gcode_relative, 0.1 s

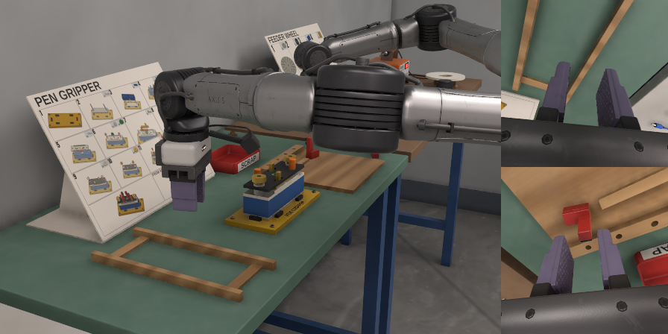R 503 -452 95, 0 0 -100, 55 83 0, 28. L 644 187 138, 0 0 -100, 5 100 0, 31. Base. Camera 379 1118 518, 16 -93 -32, -99 -17 0

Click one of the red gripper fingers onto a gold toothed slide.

G4 P0
